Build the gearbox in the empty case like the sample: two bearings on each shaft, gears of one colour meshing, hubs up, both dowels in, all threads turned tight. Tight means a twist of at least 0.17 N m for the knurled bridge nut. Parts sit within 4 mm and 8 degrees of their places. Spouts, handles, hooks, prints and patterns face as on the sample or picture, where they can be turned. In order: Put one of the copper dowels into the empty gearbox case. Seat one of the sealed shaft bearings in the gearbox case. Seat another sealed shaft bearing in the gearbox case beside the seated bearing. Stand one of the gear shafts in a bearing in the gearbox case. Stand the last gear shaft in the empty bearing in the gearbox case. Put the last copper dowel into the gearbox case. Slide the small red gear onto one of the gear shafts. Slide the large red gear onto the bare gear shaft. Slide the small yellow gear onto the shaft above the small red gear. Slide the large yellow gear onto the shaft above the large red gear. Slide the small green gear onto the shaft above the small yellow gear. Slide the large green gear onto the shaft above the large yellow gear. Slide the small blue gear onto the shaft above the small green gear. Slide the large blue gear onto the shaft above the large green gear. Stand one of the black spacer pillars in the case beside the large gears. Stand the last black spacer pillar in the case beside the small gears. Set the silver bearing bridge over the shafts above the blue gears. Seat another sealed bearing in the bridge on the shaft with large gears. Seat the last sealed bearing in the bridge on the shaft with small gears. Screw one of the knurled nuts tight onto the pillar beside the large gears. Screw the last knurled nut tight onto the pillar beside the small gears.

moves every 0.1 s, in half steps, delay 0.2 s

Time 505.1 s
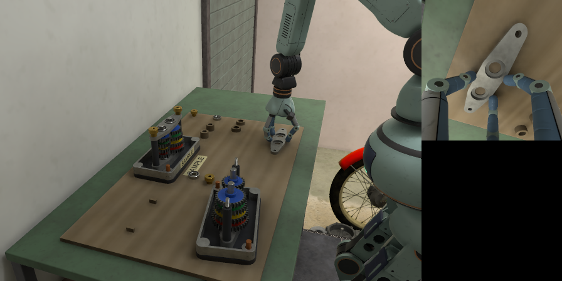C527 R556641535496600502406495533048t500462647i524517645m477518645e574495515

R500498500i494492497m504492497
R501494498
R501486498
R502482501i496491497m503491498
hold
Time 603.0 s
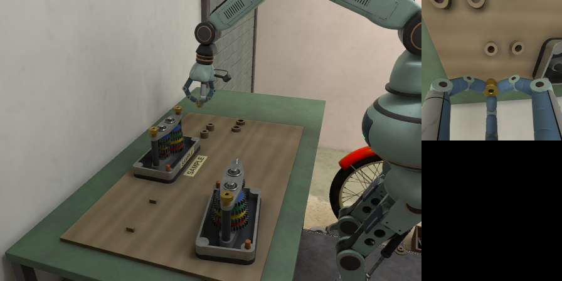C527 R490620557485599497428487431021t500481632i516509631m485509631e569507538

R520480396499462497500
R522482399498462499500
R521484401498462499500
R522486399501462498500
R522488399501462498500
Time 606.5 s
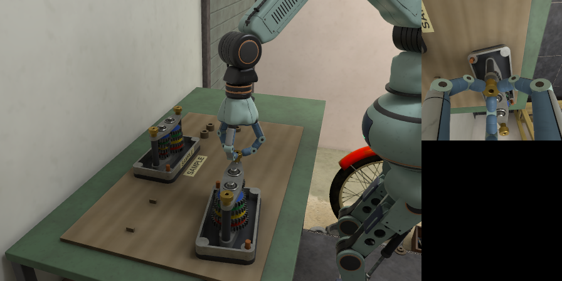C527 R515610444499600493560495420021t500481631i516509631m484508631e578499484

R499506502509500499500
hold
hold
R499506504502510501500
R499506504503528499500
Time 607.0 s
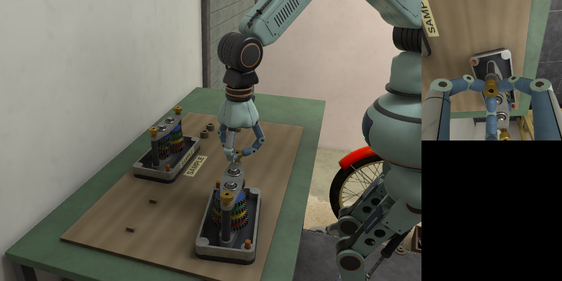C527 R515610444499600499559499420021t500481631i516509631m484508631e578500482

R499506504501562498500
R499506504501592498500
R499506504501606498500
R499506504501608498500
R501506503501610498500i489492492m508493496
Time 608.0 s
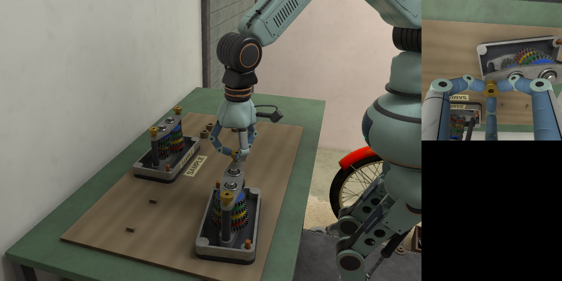C527 R514610444499600499410499456021t500481632i516508631m484508631e578501482

R502504501501610498500
R502504501500610500500
R503504499500610500500
R503504499498610499500
R503504499498610499500
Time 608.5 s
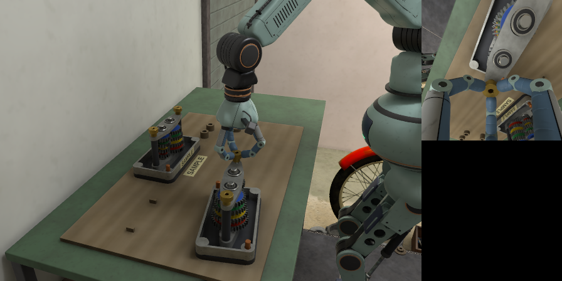C527 R514610444499600500411499545021t500481631i516508631m484508631e578501482

R501504498498610499500
R501504498500608500500
R501504498500610500500
R501504498498610499500
R499504497498610499500
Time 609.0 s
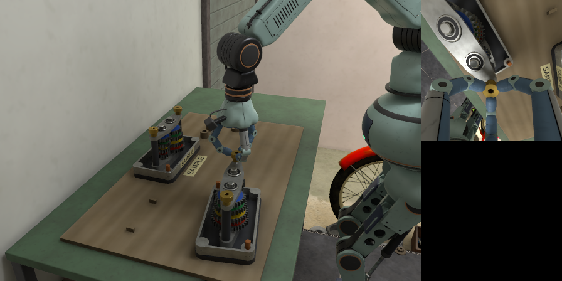C527 R515610445500600500504500600021t500481631i516508631m484508631e578500482

R499504497500610500500
R499504497500602500500
R499504497500564500500
R497504497500522500500
Rt500510493m508493496
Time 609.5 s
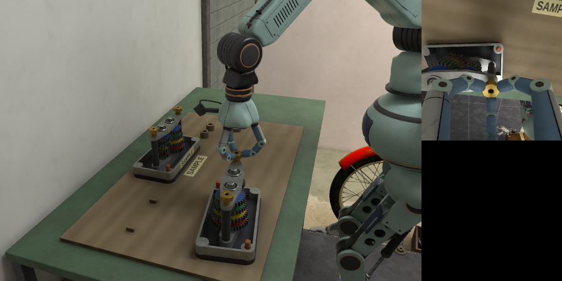C527 R515610444500600499573501569021t500481631i516508631m484508631e578500482

hold
Rt500507495i492493494m506494497
Rt500503498i497498498m502498499
Rt500499500i501500500m499500500
R498504499499498502500t500496500i503501500m497501500
R498504499499492502500t500496500i503502500m497501500
R498502499500480500500t500497500
R500500500500464500500
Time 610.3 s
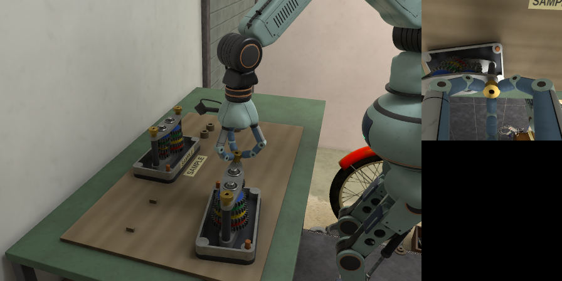C527 R515611444499600499572501569027t500478631i518510631m482510631e578500482

R500500500500434500500
R500500500500406500500i501501501m499501501
R500502500500396500500t500499501m498502501
R500500500500392500500i501501501
R500500500500392500500i501501501m499501501
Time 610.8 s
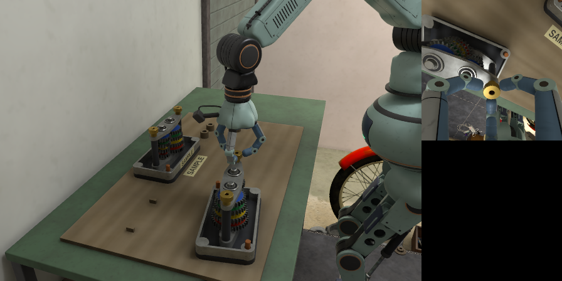C527 R515611444500600499512501599030t500476632i520511632m480511631e578501482

R500500500500392500500
R500500500500392500500
R500500500499392502500
R500500500499392502500
R500500500500392500500
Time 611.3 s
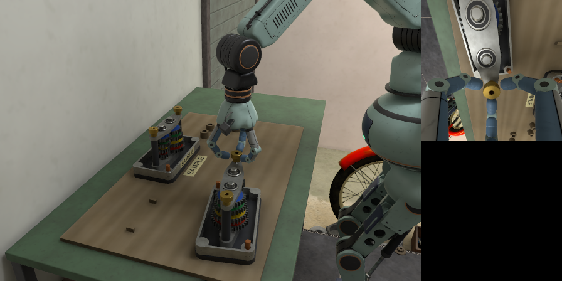C527 R515611444500600499422500562032t500475632i521512633m479512632e578501482

R500500500501392498500
R500500500500392500500
R500500500500392500500
R500500500500394500500
R500500500500394500500
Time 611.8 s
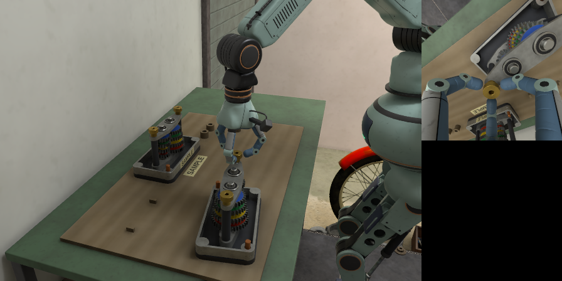C527 R515611444500600500406499465032t500475632i521512633m479512632e578501482

R500500500500394500500
R500500500500394500500
R500500500500392500500
R500500500500392500500
R500500500500394500500
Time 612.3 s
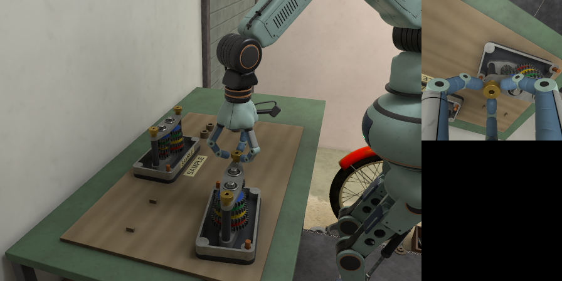C527 R515611444500600499481499402032t500475632i521512633m479512632e578501482

R500500500500392500500
R500500500499392502500
R500500500499394502500
R500500500500394500500
R500502500500392500500
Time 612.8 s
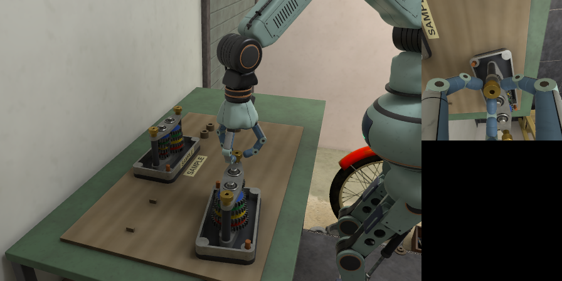C527 R515611444499600499573500432032t500475632i521512633m479512632e578500482

R500502500500392500500
R502500501500392500500
R500500500500400500500
R500500500499438502500
R500500500
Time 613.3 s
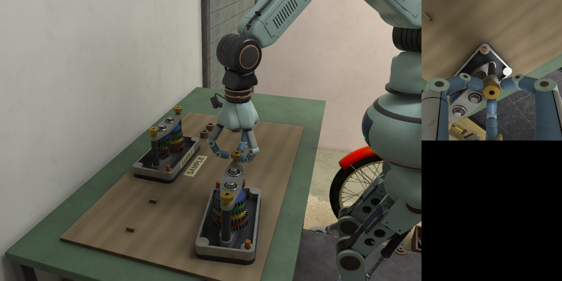C527 R515611444500600499597500525032t500475632i521512633m479512632e578501482

R500498500500498500500
hold
hold
Rt500506500i496497500m504498500
hold
R500500500500502500500i495497500m504498500
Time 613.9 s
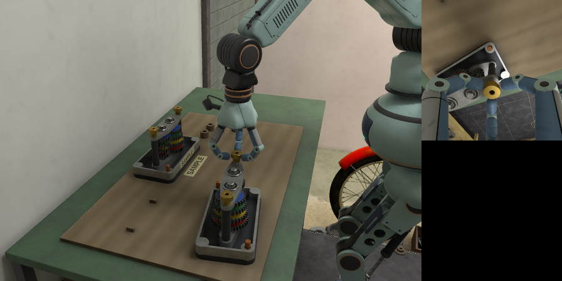C527 R515611444500600499594501534031t500477632i520512633m480511632e578501482

R500500500500508500500t500499500i495497500m504498500
R500500500500520500500t500498500i499500500m504498500
R500500500500538500500t500502498i495497496m504498497
R500502500500566500500t500507496i490495493m509495494
R500502500500594500500i490495493m509495493
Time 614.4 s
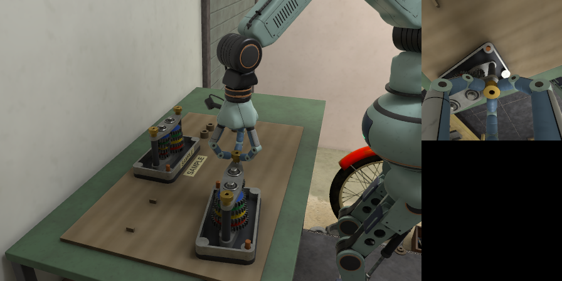C527 R515611444500600499598501518023t500479632i517509633m484510633e578501482

R500500500500606500500t500506497i490496494
R500498500500608500500t500506497i489495493m510494493
R500498500501606498500t500507496i487494491m511493492
R500498500501606498500t500508496
R500498500500608500500m512493492
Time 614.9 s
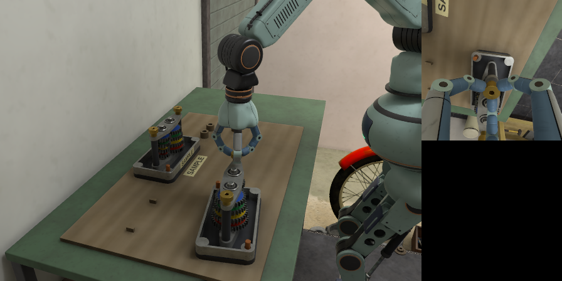C527 R515611444499600499572500430020t500481631i516508632m485510632e578501482

R500498500500608500500i486494491
R500498500500608500500
R500498500500608500500
R498498499500608500500
R498498499498608499500
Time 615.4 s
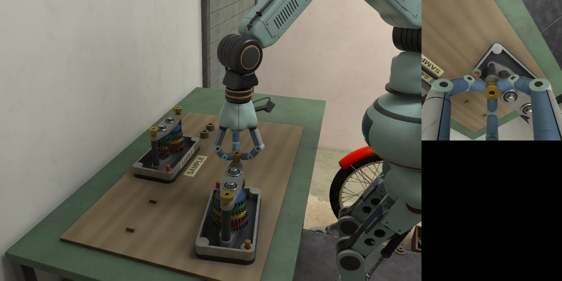C527 R515611444499600500478500402020t500482631i516508632m485510632e578501482

R500498500498608499500
R500498500500608500500
R500498500500608500500
R500498500500606500500
R500498500500608500500i486495490m511492492
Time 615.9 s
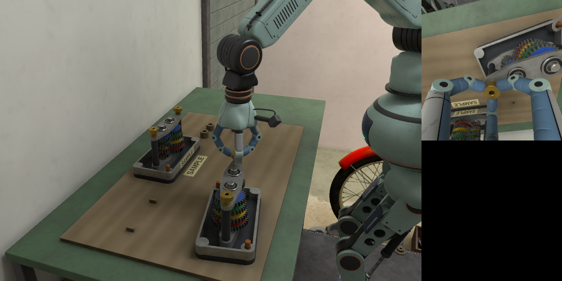C527 R515611444500600500405500468020t500482631i516508632m485510632e578501482

R500498500500606500500
R499498502500608500500
R499498502500608500500
R500498500500606500500
R500498500499608502500
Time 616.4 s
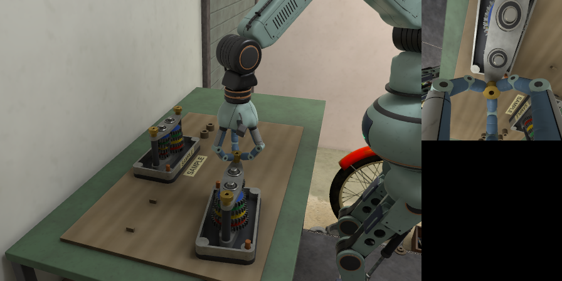C527 R515611444500600500430500572020t500482631i516508632m485510632e577501482

R500498500499606502500
R500498500500606500500i486496491
R500498500500606500500
R500498500500608500500
R500498500500608500500
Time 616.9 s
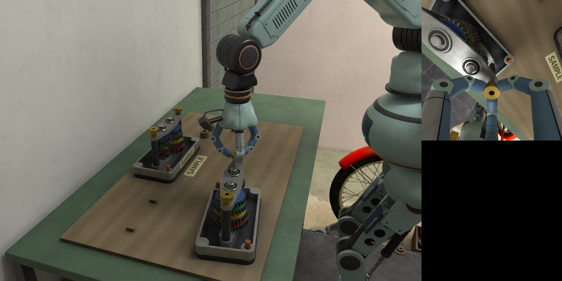C527 R515611444500600499514501599020t500482631i516508632m484510632e578501482

R500498500500602500500
R500498500502562501500
R500498500502520501500
R500498500500504500500t500506496i487497492m510493494
Rt500504497i489498494m508494495
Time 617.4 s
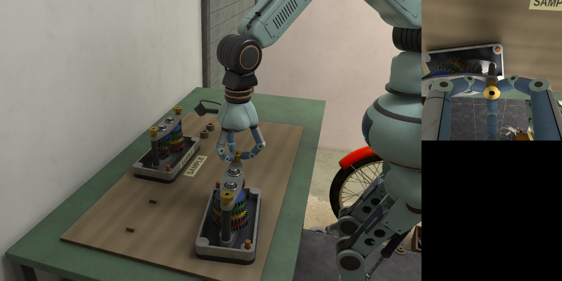C527 R515611444499600499574501567020t500482631i516508632m484510632e578501482

Rt500503498i492498496m506496497
R502498501500498500500t500501500i497499499m502499499
Rt500499500i501500500m500501500
R500498500500496500500t500497500i503501500m498502500
R500500500500492500500t500496499i504502499m497502499
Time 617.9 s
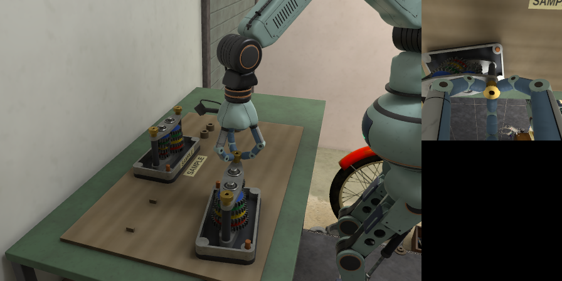C527 R515611444499600499574501568023t500480632i517509633m483510633e578501482

R500500500500480500500m497502499
R500500500500464500500t500498500i503502500
R500500500500434500500
R500500500502406501500t500499501
R500500500502394501500m499500501
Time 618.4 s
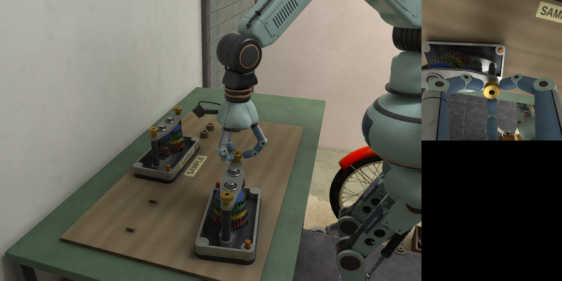C527 R515611444500600499549501587031t500476632i521511632m480512632e578501482

R500500500500394500500i500501500
R500500500498394499500
R500500500500392500500
R500500500500392500500
R500500500500392500500
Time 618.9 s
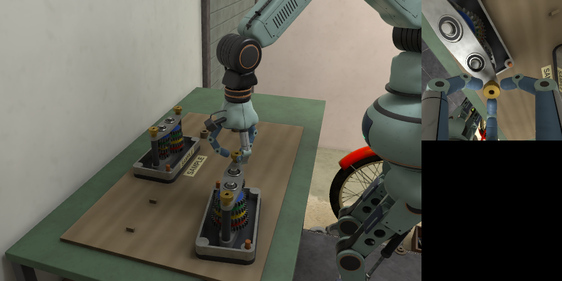C527 R515611444500600499452500588033t500476632i521512633m479513633e578501482

R500500500500394500500
R500500500500394500500
R500500500500394500500
R500500500500392500500
R500500500500390500500
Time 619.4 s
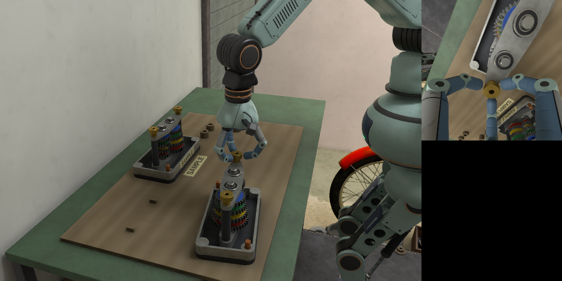C527 R515611444500600500400500506033t500476632i521512633m479512633e578501482

R500500500500392500500
R500500500500394500500
R500500500500392500500
R500500500500394500500
R500500500500392500500
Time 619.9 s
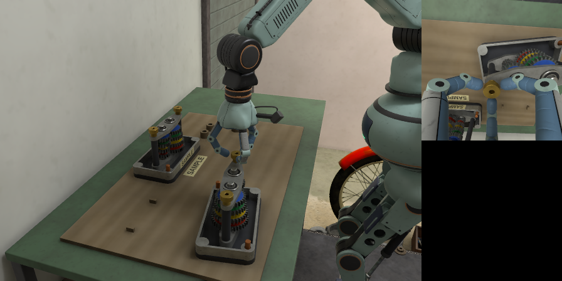C527 R515611444500600500443499418033t500476632i521512633m479512633e578501482

R500500500500392500500
R500500500500392500500
R500500500500394500500
R500500500500394500500
R500500500500394500500
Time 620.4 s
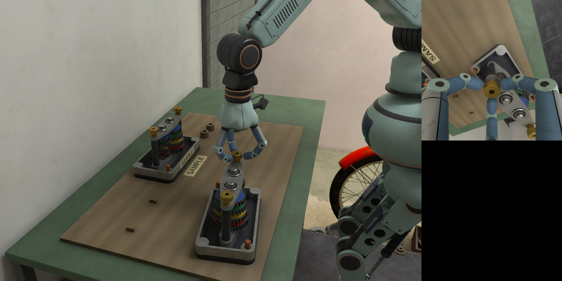C527 R515611444500600499541500409033t500476632i521512633m479512633e578501482

R500500500499392502500
R500500500499394502500
R500500500500394500500
R500500500500392500500
R500500500500400500500
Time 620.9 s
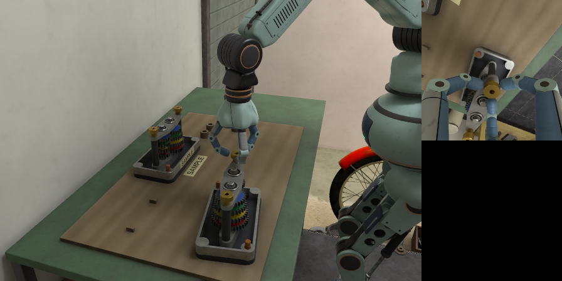C527 R515611444500600499599500487033t500476632i521512633m479512633e578501482

R500500500500438500500
R500500500500478500500
hold
hold
Rt500505500i496497500m504497500
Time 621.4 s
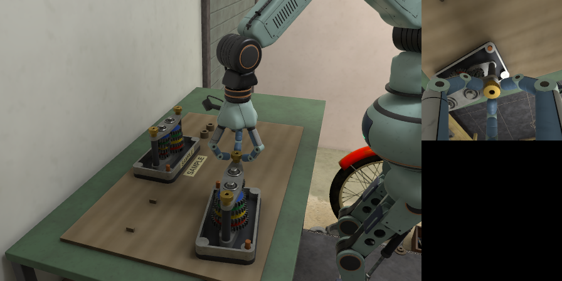C527 R515611444500600499594500535033t500476632i521512633m479512633e578501482

R500500500500502500500
R500502500500504500500i496497500m505497500
R500502500500506500500t500503500i496498500m505497500
R500502500500520500500t500503500i499500500m500500499
R500502500500538500500t500500499i497499498m503498498
R500502500500566500500t500504497i492496494m508495494
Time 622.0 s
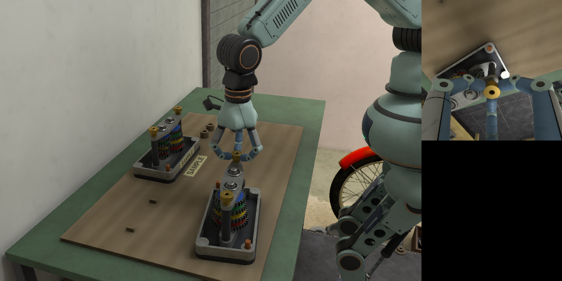C527 R515611444500600499595501530023t500481633i517509633m483510633e578501482

R500502500500594500500t500506495i488493492m513493492
R500500500500604500500t500505497i490495494m510494494
R500500500500606500500t500506496i489495493m511494493
R500500500500608500500t500507496i488494493m512493493
R499498502501608498500i487494492m512493492
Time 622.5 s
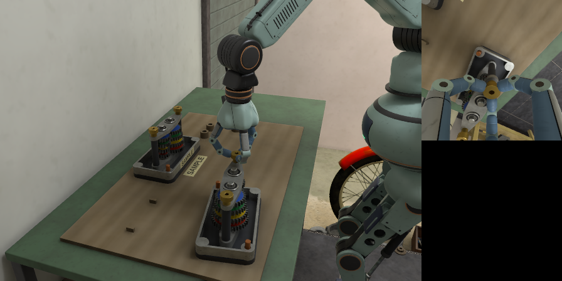C527 R515611444499600499590500456021t500481631i516509632m484509632e578501482

R499498502501610498500
R500500500500608500500t500508495
R500500500500608500500
R500498500500608500500
R500498500500608500500
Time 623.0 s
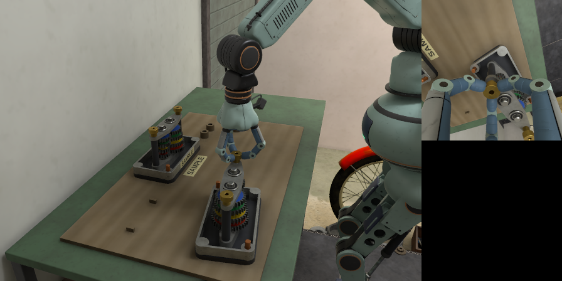C527 R515611444500600500498500400021t500481632i516509632m484509632e578501482

R500498500500608500500
R499498502500608500500
R500498500500610500500
R500498500500610500500
R500498500500608500500
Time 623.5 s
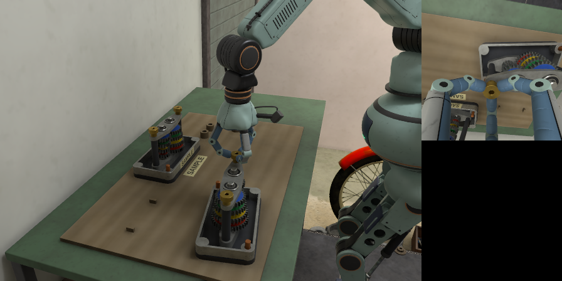C527 R515611444500600500419500441021t500481632i516509632m484509632e578501482

R500498500500608500500
R500498500500608500500
R500498500500606500500
R500498500500608500500
R500498500500608500500
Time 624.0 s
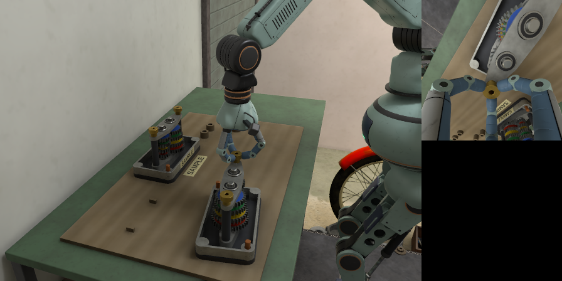C527 R515611444500600499412500548021t500481632i516509632m484509632e577501482

R500498500500608500500
R500498500500608500500
R500498500500608500500
R500498500500608500500
R500498500500608500500
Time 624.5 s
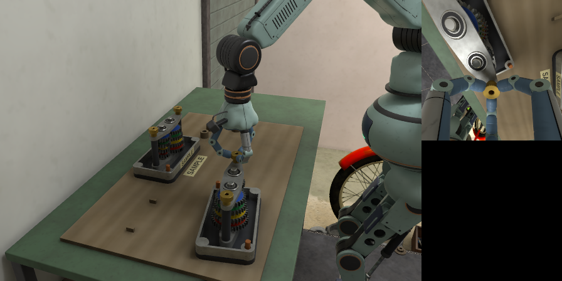C527 R515611444500600499494501600021t500481632i516509632m484509632e578501482

R500498500500608500500
R500498500501602498500
R500498500501562498500
R500498500500522500500
Rt500506496i490494493m510493493
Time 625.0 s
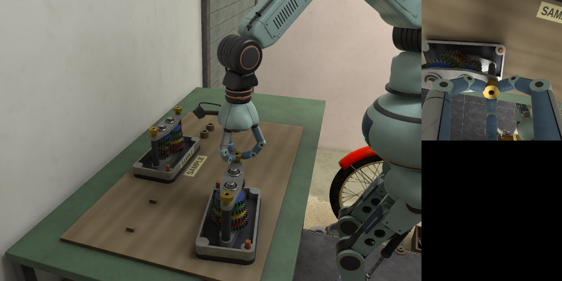C527 R515611444500600499572501570021t500481632i516509632m484509632e578501482

Rt500505497i492495495m508494495
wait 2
Rt500503498i496498497m504497497
R498498499500498500500t500500499i499500500m501500500
R498498499500496500500t500498500i502501500m498501500
R500498500500492500500t500496500i503502500m497502500
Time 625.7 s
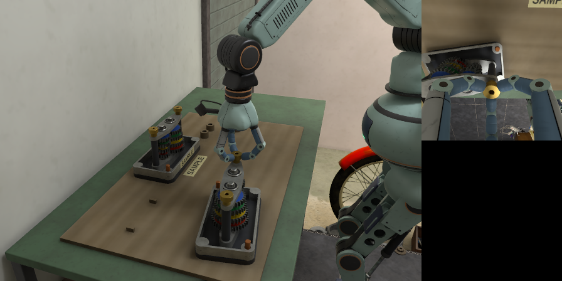C527 R515611444500600499574501567022t500481632i516509632m483509633e578501482

R500500500500480500500t500496500i504502499
R500502500500464500500m498501499
R500502500500434500500i502501500
R500500500500406500500t500499501m499501500
R500500500500394500500
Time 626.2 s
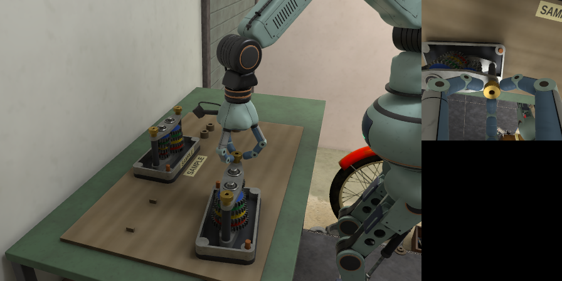C527 R515611444500600499550501587031t500476632i520512632m480511632e578501482

R500500500500392500500
R500500500500394500500
R500500500500394500500
R500500500499392502500
R500500500499392502500
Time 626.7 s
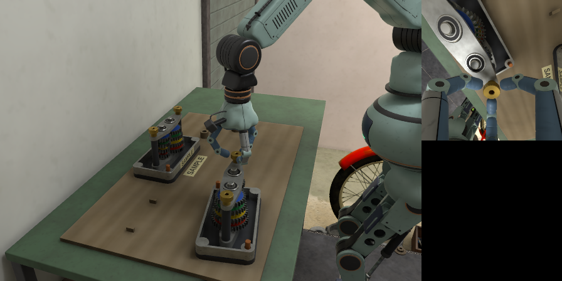C527 R515611444500600499453501588032t500476633i521512632m479512632e577501482

R500498500500392500500
R500500500500392500500
R500500500500394500500
R500500500500394500500
R500500500500392500500
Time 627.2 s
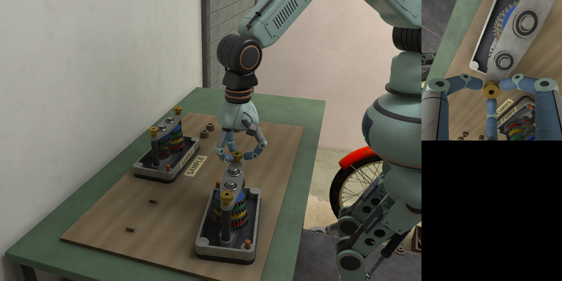C527 R515611444500600499400500506032t500476633i521512632m479512632e578501482

R500500500500392500500
R500500500500392500500
R500500500500392500500
R500500500500390500500
R500500500500392500500
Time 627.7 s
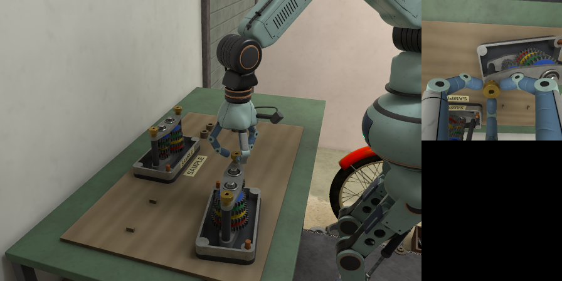C527 R515611444500600499452499412032t500476633i521512632m479512632e578501482

R500500500500392500500
R500500500499394502500
R500500500499392502500
R500500500502392501500
R500500500502394501500
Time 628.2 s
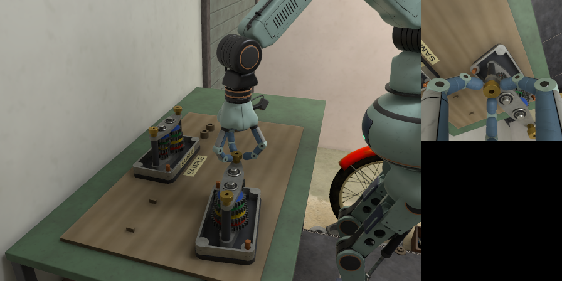C527 R515611444499600499541499409032t500476633i521512632m479512632e578501482

R500500500500392500500
R500500500500392500500
R500500500500394500500
R500500500500392500500
R500500500500400500500
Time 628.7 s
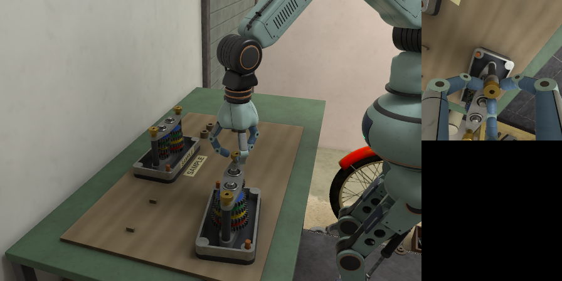C527 R515611444500600500599500487032t500476633i521512632m479512632e578501482

R500500500500438500500
R500500500500478500500
hold
hold
Rt500506500i496498501m504498500
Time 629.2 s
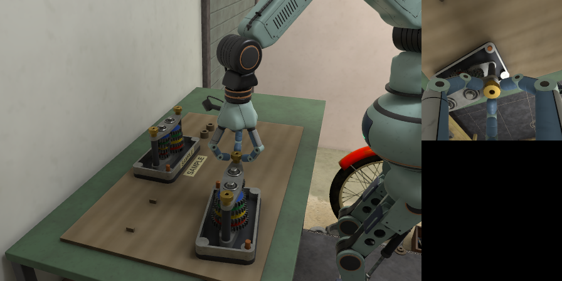C527 R515611444500600500594500535032t500476633i521512632m479512632e578501482

R500500500500502500500
R500502500500504500500i496498500m504498500
R500502500500508500500t500499500i495497500m504498500
R500502500500520500500i499500500m504498500
R500500500500536500500t500502498i495497497m504497497
R500502500500566500500t500507496i490495493m509495494
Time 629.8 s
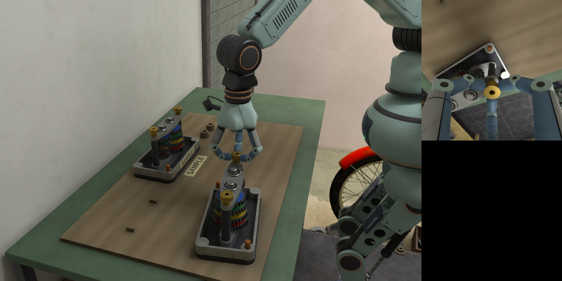C527 R515611444500600500595500530023t500480633i517509633m483510633e578501482

R500502500500594500500t500509495i488494492m511494492
R500500500500606500500t500506497i490496494m509495494
R500498500500608500500t500507496i489495493m510494493
R500498500500608500500i488494492m511493492
R500500500500608500500t500508495i487494491m512493491
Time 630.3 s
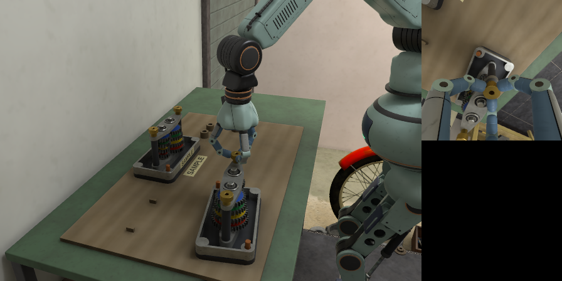C527 R515611444500600499590500456021t500481632i516508632m484509632e578501482

R500498500500608500500
R500498500500608500500m512493492
R500498500500608500500
R500498500500606500500
R500498500500608500500
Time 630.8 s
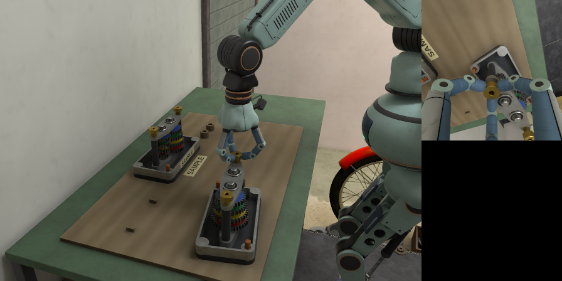C527 R515611444499600500498500400020t500482632i516508632m484509632e578501482

R500498500498608499500
R500498500498608499500
R500498500500608500500
R500498500500608500500
R500498500500608500500
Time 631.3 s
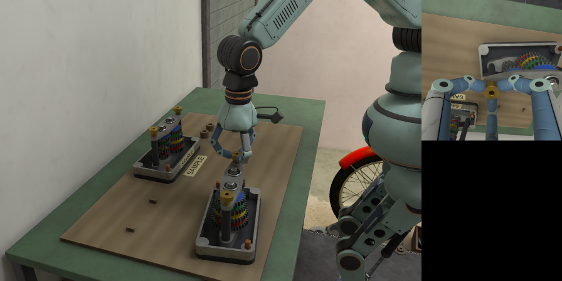C527 R515612444500600500414499449020t500481632i516508632m484509632e578501482

R500498500500606500500
R500498500500608500500
R500498500500610500500
R499498502500606500500
R500498500500606500500
